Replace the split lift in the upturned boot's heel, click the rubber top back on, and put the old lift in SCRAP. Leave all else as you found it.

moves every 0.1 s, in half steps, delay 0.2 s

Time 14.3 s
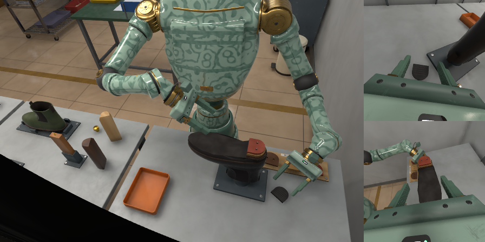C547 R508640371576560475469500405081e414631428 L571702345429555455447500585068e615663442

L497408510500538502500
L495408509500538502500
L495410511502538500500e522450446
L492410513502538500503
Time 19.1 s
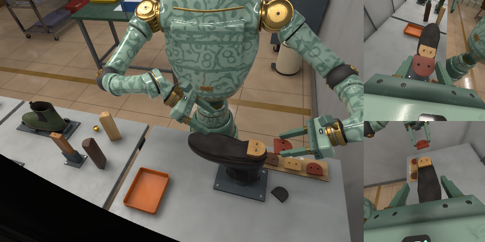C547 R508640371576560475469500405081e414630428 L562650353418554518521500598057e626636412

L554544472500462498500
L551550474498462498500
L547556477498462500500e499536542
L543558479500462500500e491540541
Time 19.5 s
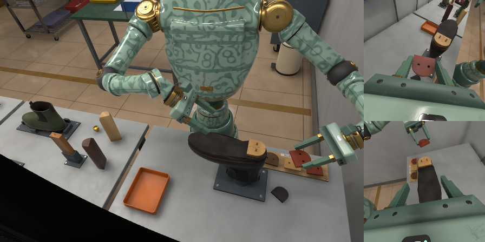C547 R508640371576560475469500405081e414631428 L575659346416554494493499600057e630639421

L538562480500464498500
L534566482500464498500
L530568483500462500500
L526568485500462500500
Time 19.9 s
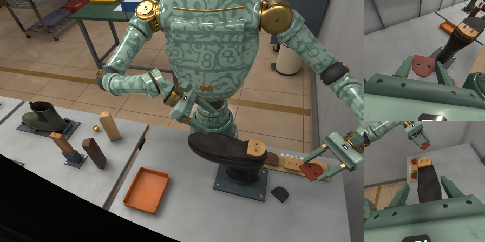C547 R508640371576560475469500405081e414631428 L585671341421554471466500594057e629647429

L521572488498462498500
L517574490500462498500e460548536
L515580492500464500500e450548529
L511586493500468500500
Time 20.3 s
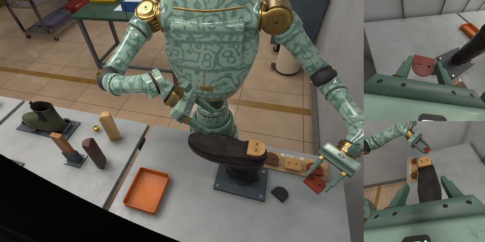C547 R508640371576560475469500405081e414631428 L591687338432554450441500581057e624655437

L502588496500480498500
L496586500500490498500
L492570501
L492550503
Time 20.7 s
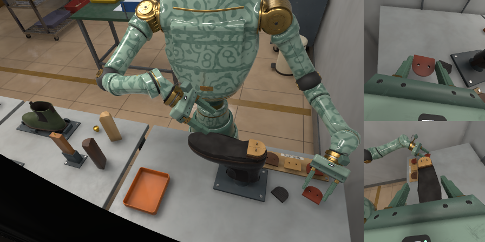C547 R508640371576560475469500405081e414631428 L594703336444554437425499566057e614664442

L496530504
L498518502500500500514
L500508500
hold
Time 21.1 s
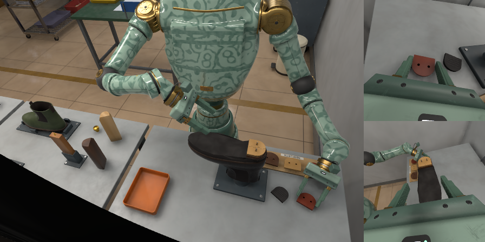C547 R508640371576560475469500405081e414631428 L593717336446554436423500564057e610666440

hold
hold
hold
R510500499 L500484502
R523502495 L500466504e506500515
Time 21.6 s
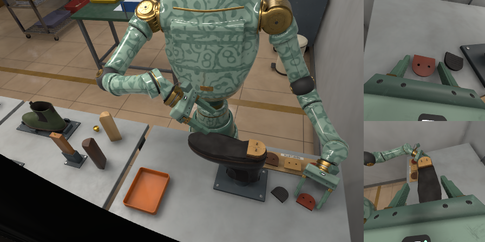C547 R508640371576560475469500405081e414631428 L593718336446554436423500564071e609666439

R537506490 L500448514500498500500
R550508488 L499436528500492500503
R562512485 L498436552500482500500
R570514482 L498446574498474502503e494510610
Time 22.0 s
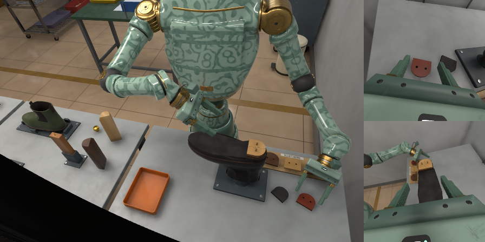C547 R514642370576560476469500405081e418631426 L593710338447555435422500563071e611666443

R574518482 L498462590498470502500e470514621
R572520482 L499478597500468500500e452510623
R565524481 L497494598500470500500e438504618
R556522484 L497508594498474500500
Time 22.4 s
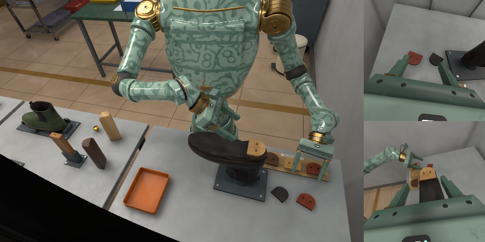C547 R530645365576560476470500405081e430632420 L592700355461555426412500547075e610667465

R544522487 L495524578500482502500
R533518490 L494532556500492502503
R521512492 L495530530500498500500
R512508497 L499522512
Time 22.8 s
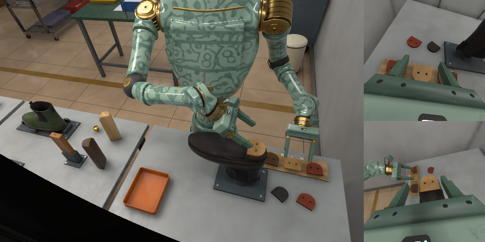C547 R541651362576560476469500405081e442633417 L592702373474554420405500531076e598667487

L498512504
hold
R500498500
hold
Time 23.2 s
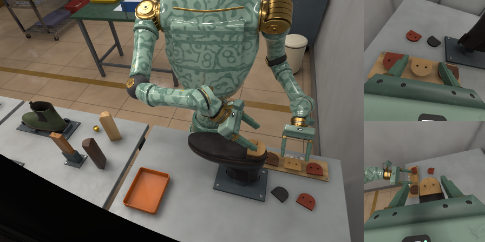C547 R543652361576560476469500405081e445633417 L591706376474554420405500531078e596666491

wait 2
R503510494500502500497 L501508494500500500496
R505522489 L499518490500500500495
R506532487500502500497 L499526488
R505534489 L499528490500498500500
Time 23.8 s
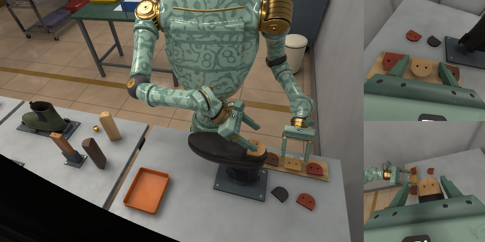C547 R544654360576560475469500405078e446634417 L591708375474554420405500531073e596666490

R503530494 L498522496
R500520498 L500516500
R500510500
L500502500
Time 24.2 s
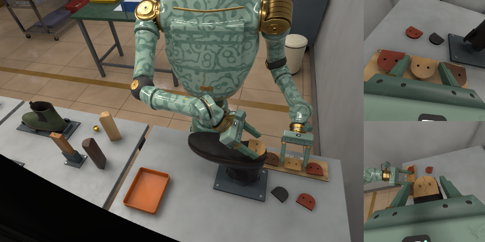C547 R545660358576560474468500405076e448636418 L591713373475554420405500530073e595668487

hold
R500498502500500500475 L500500502500500500478
hold
hold
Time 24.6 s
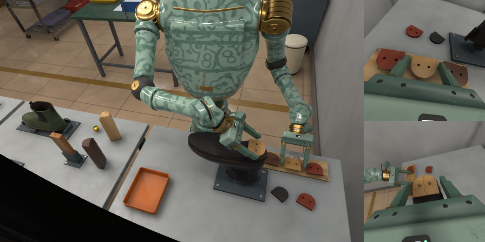C547 R545661358576560474468500405071e448637418 L591714373475554420405500530073e595668487

R500500500
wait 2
R500488500 L498484498
R500478500 L498466496500502500500
R500472502 L497442492500506500500
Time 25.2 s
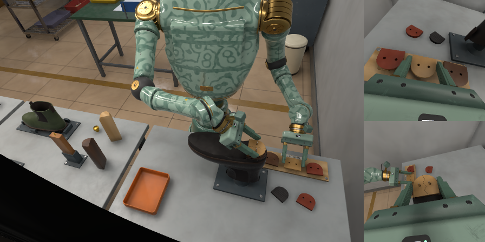C547 R545661358576560474468500405062e448637418 L591714373475554420405500530062e595668487

R498470502e498494496 L493426487500514500500
R496466502 L490424485500524500500
R489464505 L487432487500532500500
R466458514 L485438488500536502500e579474463
